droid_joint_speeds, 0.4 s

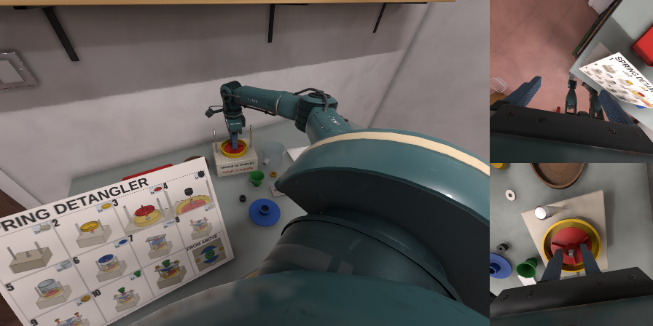R joints 72 61 -75 60 -97 85 -54, 508 -522 110, 0 0 -100, 79 -61 0, 34. L joints 132 41 -113 89 -60 98 -137, 463 230 390, 0 0 -100, 0 -100 0, 110. Torso joints 455. Base. Head -51 41. Camera 82 -65 550, 47 -58 -66, -78 -63 0

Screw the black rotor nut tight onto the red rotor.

[0.11, 0.05, 0.03, 0.08, -0.01, 0.14, 0.03, 0.69, 0.00, 0.00, 0.00, 0.00, 0.00, 0.00, 0.00, 0.00, 0.000, 0.000, 0.000, 0.000, 0.00, 0.00]
